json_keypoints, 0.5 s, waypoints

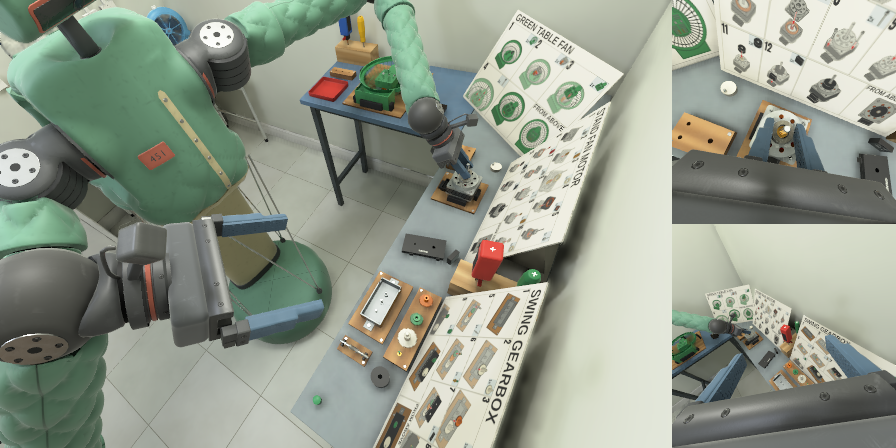R 695 -61 524, 38 79 -48, 90 -43 0, 110. L 640 523 106, 57 19 -80, 32 -95 0, 28. Camera 880 -112 824, -49 32 -81, 73 65 -18
{"right": {"points": [649.5, -156.8, 581.1, 635.8, -33.6, 523.9, 753.3, -89.1, 524.0]}, "left": {"points": [572.4, 500.6, 202.6, 648.0, 500.3, 106.4, 632.7, 546.1, 106.3]}}

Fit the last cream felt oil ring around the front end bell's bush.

{"right": {"points": [649.3, -156.6, 581.3, 635.6, -33.4, 524.2, 753.2, -89.0, 524.2]}, "left": {"points": [572.8, 500.1, 199.0, 648.3, 500.0, 102.7, 633.1, 545.5, 102.7]}}
